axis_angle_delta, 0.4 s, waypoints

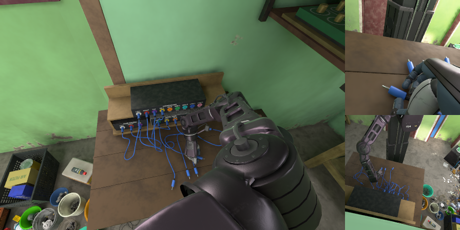R 234 -329 1, -35 -22 -91, -54 84 0, 10, tips 15 24 90, 14 56 91, 5 36 63, -8 34 56, -18 32 50. Base. Head -41 54. Camera 106 -51 744, 45 -38 -81, -65 -76 0

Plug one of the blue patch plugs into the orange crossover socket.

position: 0.0 0.0 -0.4; rotation: -0.82 0.32 -0.47 0.5; gripper: 0.9; thumb: 0.0 0.2 0.0; index: 0.0 -0.2 0.0; middle: 0.1 0.0 0.0; ring: 0.0 0.0 0.0; little: 0.0 0.0 0.0
head: 0.1 0.0
